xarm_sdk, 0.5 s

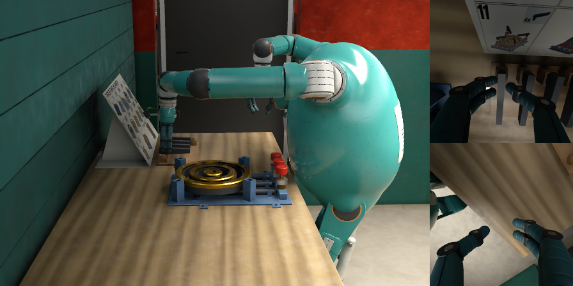R 288 -205 154, 1 0 -100, 94 -35 1, 39, tips 0 -29 145, 12 27 147, -12 27 147. L 561 83 64, 6 2 -100, 33 -94 0, 14, tips 0 16 145, 12 -15 147, -12 -16 146. Base. Camera -183 1830 628, 29 -91 -28, -95 -31 0
right.set_servo_cartesian([288.0, -204.8, 153.9, 179.4, -0.5, 69.5])
right.set_gripper_position(261)
right.move_thumb(0.0, -28.8, 145.3)
right.move_index(11.5, 27.0, 146.7)
right.move_middle(-11.5, 27.3, 146.9)
left.set_servo_cartesian([561.1, 82.6, 64.1, 179.9, -3.3, 19.4])
left.set_gripper_position(97)
left.move_thumb(0.0, 16.0, 145.4)
left.move_index(11.5, -15.2, 146.6)
left.move_middle(-11.5, -15.8, 146.5)
base.move(0.0, 0.0, 0.0)

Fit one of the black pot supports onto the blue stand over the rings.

right.set_servo_cartesian([288.0, -205.0, 153.9, 179.4, -0.5, 69.5])
right.set_gripper_position(260)
right.move_thumb(0.0, -28.5, 146.1)
right.move_index(11.5, 26.7, 146.7)
right.move_middle(-11.5, 26.5, 146.8)
left.set_servo_cartesian([561.1, 82.8, 62.5, 179.9, -3.4, 19.8])
left.set_gripper_position(0)
left.move_thumb(0.0, -9.1, 133.3)
left.move_index(11.5, 5.0, 139.0)
left.move_middle(-11.5, 4.1, 139.1)
